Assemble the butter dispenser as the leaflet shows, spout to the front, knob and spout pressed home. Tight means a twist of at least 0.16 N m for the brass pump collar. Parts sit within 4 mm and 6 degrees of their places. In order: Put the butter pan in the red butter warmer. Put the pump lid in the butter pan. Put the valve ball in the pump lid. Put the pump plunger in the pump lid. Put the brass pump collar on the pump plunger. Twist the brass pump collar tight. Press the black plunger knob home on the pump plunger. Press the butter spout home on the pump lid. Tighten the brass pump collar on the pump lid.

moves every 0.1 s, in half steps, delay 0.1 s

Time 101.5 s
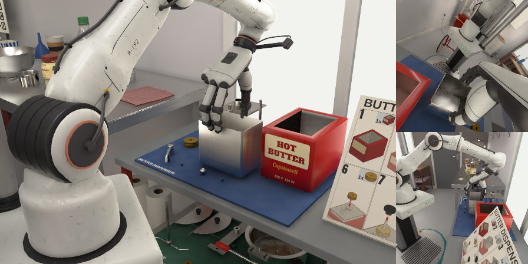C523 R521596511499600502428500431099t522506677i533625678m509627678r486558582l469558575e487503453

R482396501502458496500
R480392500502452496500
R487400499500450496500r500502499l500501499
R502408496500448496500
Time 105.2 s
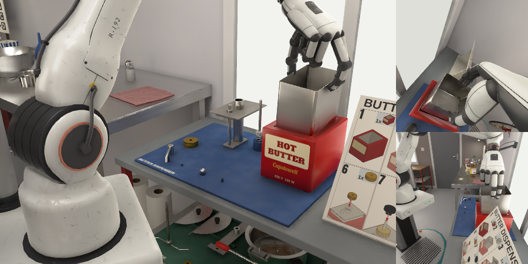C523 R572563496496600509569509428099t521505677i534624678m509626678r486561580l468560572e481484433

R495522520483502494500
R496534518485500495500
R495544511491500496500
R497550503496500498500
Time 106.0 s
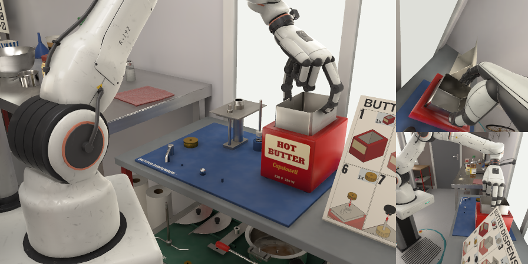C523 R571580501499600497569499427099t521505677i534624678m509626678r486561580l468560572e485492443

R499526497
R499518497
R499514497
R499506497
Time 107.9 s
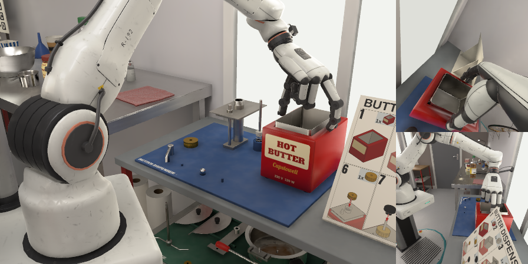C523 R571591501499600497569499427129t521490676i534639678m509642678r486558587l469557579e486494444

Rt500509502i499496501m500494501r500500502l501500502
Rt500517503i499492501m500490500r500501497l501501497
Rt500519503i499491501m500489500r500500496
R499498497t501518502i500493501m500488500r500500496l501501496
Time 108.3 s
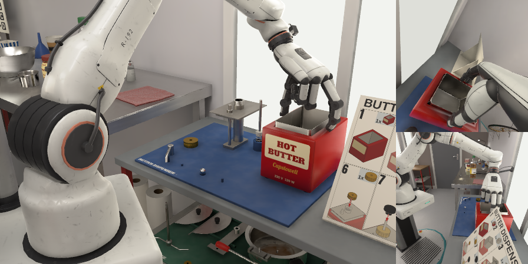C523 R571591500499600498569499427117t521499678i533633679m509641678r486558590l470556581e486494444

R497490497t501519500i500492500m500490500r500500496l501501497
R499482497t501517500i500493500m500493500r500501496l500501497
R495466502498496499500t501516499i499491499m500491499r500501496l500501497
R486454511500490500500t501518499i499489500m500489499r499501496l500501497
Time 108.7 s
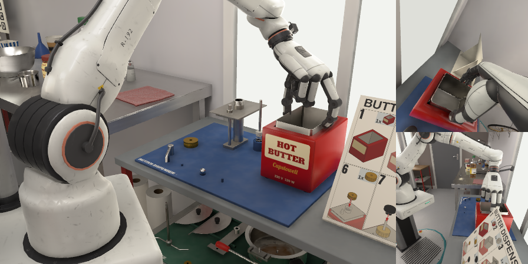C523 R571589501499600497569499428100t521508679i533628679m509631678r486558585l470558577e486494444

R471460529500484500500r499501496l500501497
R457472544500476500500t499518499i500486500m500488499l500501497
R445480556500472500500t499512499i500481500m500485499r500502498
R447490553500472500500t501517496i500483498m500484498r500502498
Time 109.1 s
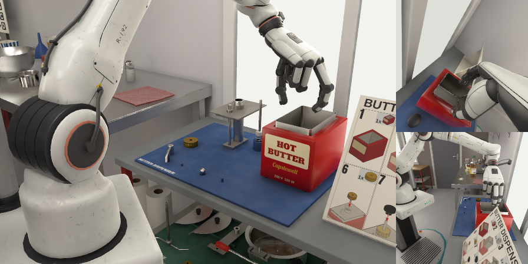C523 R565582508499600497579499438072t522525678i533617679m509620677r486559581l469559573e482490443

R451492548502472501500t501518496i500484498m500484499l500500499
R463488538502478501500t500496500i501499500m500500501r500497514l501496512
R482492516502490501500t499493502i501500501m500501502
Rt499494502i501498501m500497502
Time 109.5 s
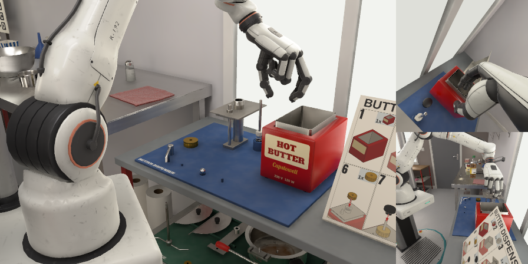C523 R556580518500600497588499453053t522533676i533605677m509610677r486558588l470556580e476488443

Ri500496500m500491500
Rt500506499m500498499r500500499
Rt500501500i500499500m500499500r500499500
R496498500500498500500t500502500m500498500
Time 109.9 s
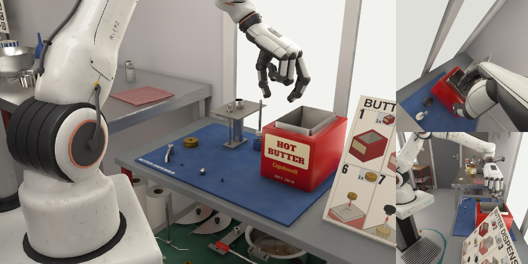C523 R556580517499600497588499453048t521534676i534602678m509605677r486557593l470555585e476488443

R492498507500496500500t501508498i499495499m500494499r500500497l500501497
R479494521500488500500t500498500i499500500m500498500r500500499l500500499
R463490538502478501500i500501501r500500501l500500501
R452488546502472501500i501502501m500501501
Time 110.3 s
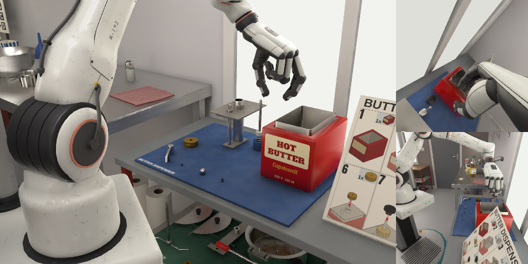C523 R553580521499600497591500459043t522536676i533600678m509601677r486557592l469556583e475488444

R451488548501472498500
R453494549501472498500l501500500
R453502549502472501500
R454510547504470502500
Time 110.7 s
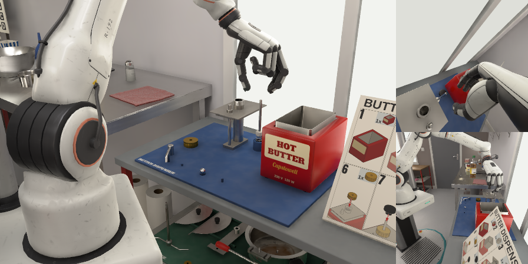C523 R542578532500600497598499480048t521532676i534601678m509602678r486557594l470556585e470486444

R455516545502470501500
R460520539502474501500
R467524533502476501500
R476522524504482502500
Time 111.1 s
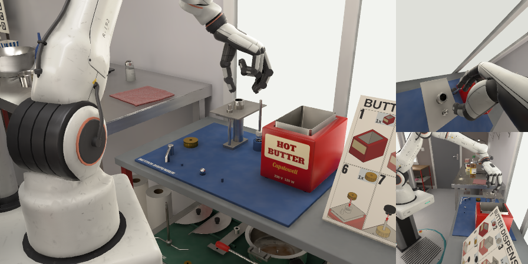C523 R533583542500600497600500501048t521532676i534601678m509601678r486557594l470555585e467487446

R482516516504488502500
R490508508502494501500
hold
hold
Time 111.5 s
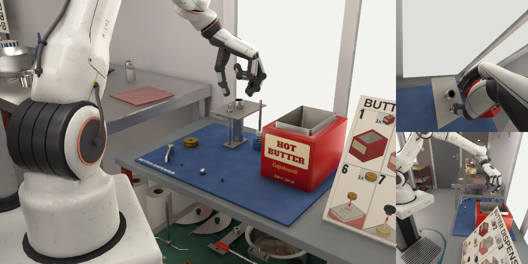C523 R530586546500600498600500509048t521532676i534601678m509601678r486557594l470555585e466487447

hold
R501510507
R503524517
R502534519502500501500
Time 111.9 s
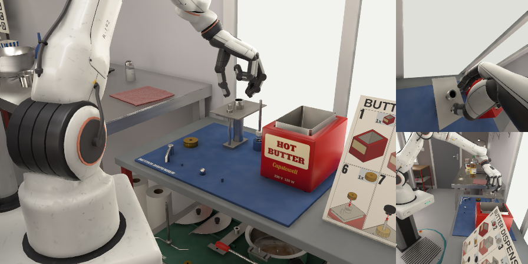C523 R530588547500600498600500509048t521532676i534601678m509601678r486557594l470555585e466488447

R501536512
R501532503
R500526500
R499514497
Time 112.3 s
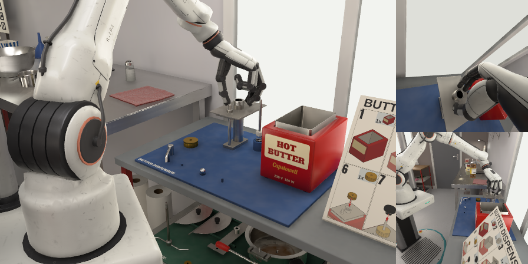C523 R531595550499600498600501509048t521532676i534601678m509601678r486557594l470555585e468492452

hold
R499496497
hold
Rt500502500i500496500m500497500
Rt500504500i500494500m500495500
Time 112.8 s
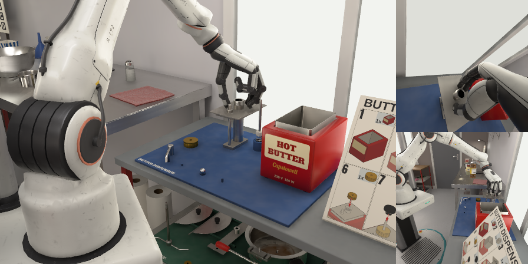C523 R531597550500600499600501509048t521532676i534601678m509601678r486557594l470555585e468492452

Rt500504500i500494500m500495500
Rt500504500i500494500m500495500
Rt500503500i500494500m500495500
Rt500503500i500494500m500495500
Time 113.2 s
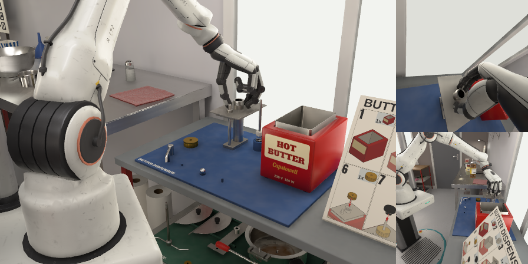C523 R531597550500600499600501509038t521536676i534595678m509596678r486557594l470555585e468492452

Rt500504500i500498499m500495500
Rt500504500i499499499m500495500
Rt500504500m500495500
Rt500504500m500495500
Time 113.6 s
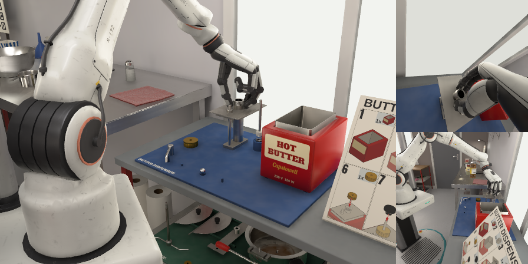C523 R531597550500600499600501509028t522541676i534591678m509589678r486557594l470555585e468492452

Rt500506499i499496499m500497499
Rt501518494i499489497m500491495r500501497l500501497
Rt502528490i498484495m499486493r500500496l501500496
Rr500500496l501501496
Rt502528491i497484495m499486494r500500496l501501496
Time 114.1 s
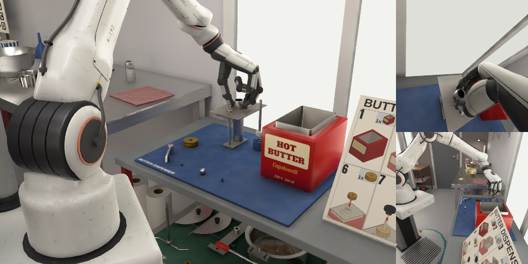C523 R531597550500600499600501509023t522544676i534590678m509587678r486557590l470556581e468492452

Rt503529491m500485494r500500496
Rt503529490r500501496l500501497
Rt503530490i498483495r500501496l500501497
Rt503531489m499484493r500501496l500501497
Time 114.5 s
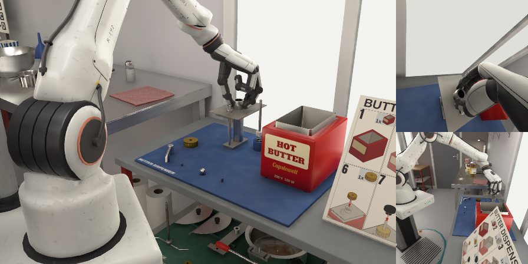C523 R531597550500600499600500509023t522544676i534590678m509587678r486557585l470558577e468492452

R499494497t503532489r499501496l500501497
R499478497i497483494l500501497
R499456497r499502498
R498424499
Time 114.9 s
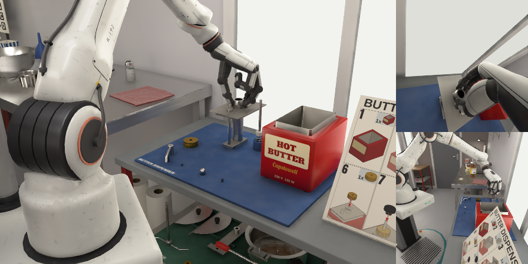C523 R531595550499600499600501509023t522544676i535589678m509586678r486558581l469559573e468492452

R499400497
R499390497r500502499
R499392497
R502392496
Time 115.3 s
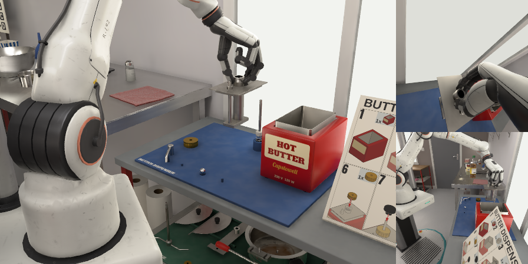C523 R531575550500600499600500509023t522544676i535589678m509586678r486561580l469559572e466488447

R507392490
R517402473
R531410457
R546432440
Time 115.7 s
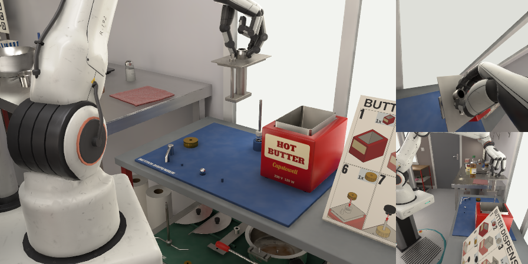C523 R532557548500600499600500509023t522544676i535589678m509586678r486561580l469559572e465484443

R556456427
R561480420
R562492419498502499500
R559498420
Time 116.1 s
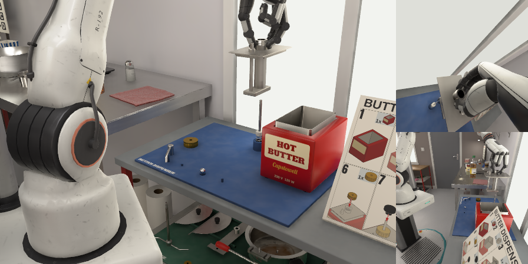C523 R544547533499600499600501509023t522544676i535589678m509586678r486561580l469559572e467479433

R561500420
R563500417
R562500419
R559498421
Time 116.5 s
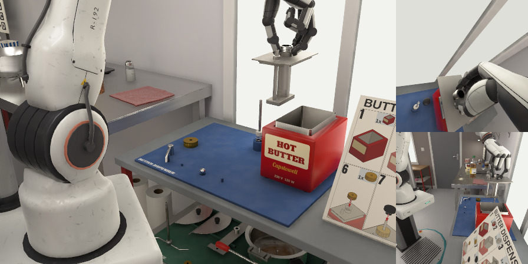C523 R560549514499600499600501509023t522544676i535589678m509586678r486561580l469559572e468475424

R554500426
R539508445
R521516468
R506512487
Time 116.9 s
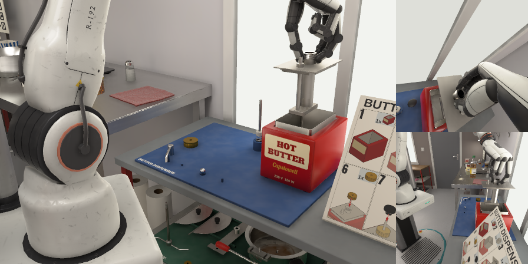C523 R570551501499600499600501509023t522544676i535589678m509586678r486561580l469559572e469474418

R500500496
hold
hold
R499514497
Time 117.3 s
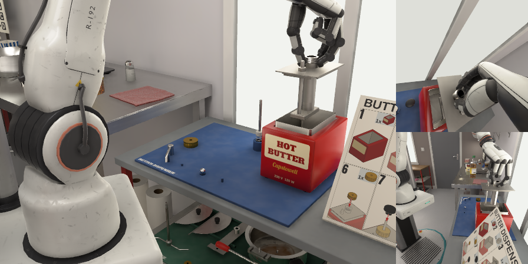C523 R571553500499600498600501508023t522544676i535589678m509586678r486561580l469559572e469474418

R501538498
R501562498499500502500
R499572497501502503500t504533488i496483494
R499576497504502502500
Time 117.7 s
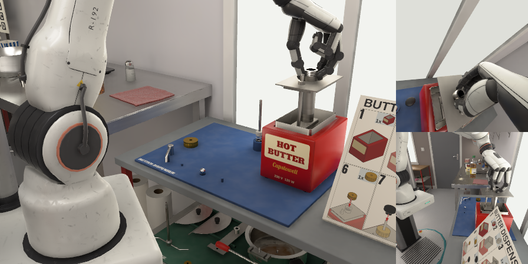C523 R571563500499600498600502508023t522544676i535589678m509586678r486561580l469559572e471475419

R499570497508500502500
R501558498510500502500
R501544498510500502500
R499528497
